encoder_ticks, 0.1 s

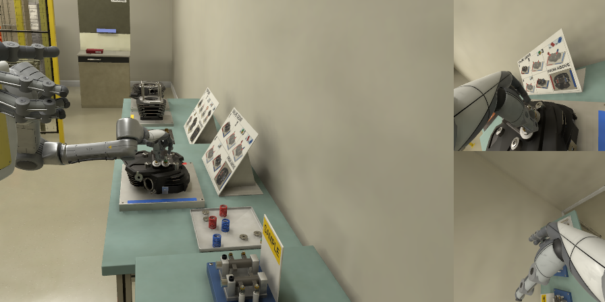R joints 75 70 -19 135 -120 90 -12, 529 -141 673, 67 74 -5, 66 -63 -40, 104, tips 9 -10 133, 25 112 135, 7 113 135, -11 113 131. L joints -37 26 35 121 -11 -67 65, 175 757 177, 7 39 -92, -17 -90 -40, 9, tips 17 -33 122, 18 -69 123, 7 -47 79, -11 -43 71. Torso joints 830. Base. Camera 989 -608 790, -36 87 -35, 92 40 5
2901,2844,1835,3580,687,3076,1914,104,9,-10,133,25,112,135,7,113,135,-11,113,131,1625,2342,2441,3422,1926,1287,2783,9,17,-33,122,18,-69,123,7,-47,79,-11,-43,71,830,0,0,2048

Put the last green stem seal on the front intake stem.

2901,2844,1835,3580,687,3075,1913,104,9,-10,133,25,112,135,7,113,135,-11,113,131,1634,2358,2441,3466,1946,1230,2773,9,16,-33,122,18,-69,123,7,-47,80,-11,-43,71,830,0,0,2048
